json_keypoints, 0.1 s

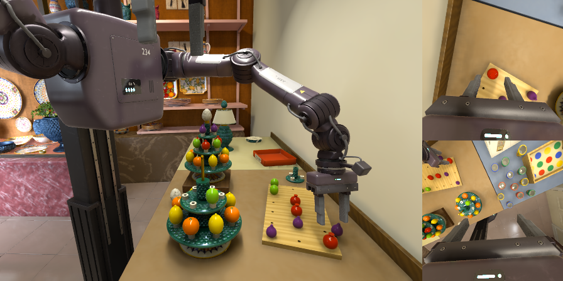R 393 -206 1352, 0 0 -100, 0 -100 0, 110. L 651 83 955, 11 -18 -98, -86 -52 0, 53. Base. Camera 562 -474 1290, -39 89 -25, 92 40 -2
{"right": {"points": [393.7, -205.8, 1471.8, 393.4, -140.7, 1351.9, 393.4, -270.7, 1351.8]}, "left": {"points": [637.6, 104.0, 1072.6, 619.5, 63.7, 955.2, 682.1, 101.5, 955.3]}, "base": [0.0, 0.0, 0.000]}

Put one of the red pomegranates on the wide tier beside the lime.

{"right": {"points": [393.6, -205.8, 1471.9, 393.4, -140.7, 1351.9, 393.4, -270.7, 1351.8]}, "left": {"points": [637.4, 103.5, 1064.7, 619.2, 63.1, 947.3, 681.8, 101.0, 947.4]}, "base": [0.0, -0.1, 0.000]}
